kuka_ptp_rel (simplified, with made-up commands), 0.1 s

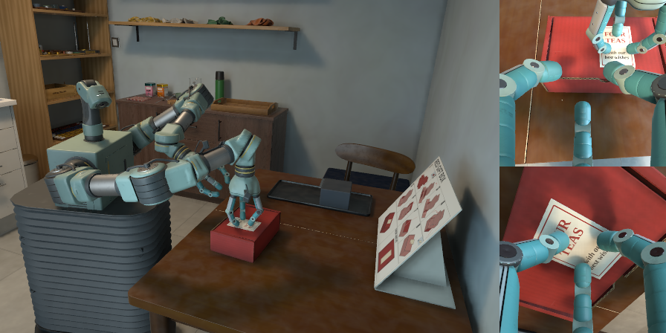R joints 105 26 -88 70 145 -128 -71, 586 -178 81, 1 0 -100, -95 30 -1, 31, tips 0 -23 147, 20 12 146, -21 12 147. L joints 126 6 -104 123 -152 92 25, 494 -87 145, 82 -24 -52, 0 -90 43, 45, tips 0 30 147, 27 -15 146, -27 -16 147. Torso joints 94. Base. Camera 709 -1174 620, -10 93 -34, 99 12 4

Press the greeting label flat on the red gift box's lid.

R: PTP_REL {A1 0.96, A2 -0.07, A3 -0.34, A4 -0.19, A5 1.16, A6 -0.62, A7 0.36}
R: GRIP(31.4)
L: GRIP(45.3)
